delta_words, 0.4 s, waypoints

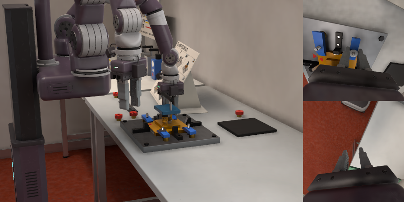R -64 341 1271, 0 100 0, 67 0 75, 34. L 70 533 1845, 0 100 0, 95 0 31, 25. Base. Camera 592, 0 26 97, 100 1 0

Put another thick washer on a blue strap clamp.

R right 0 tipaway 0 L right 0 open 11 B500500500
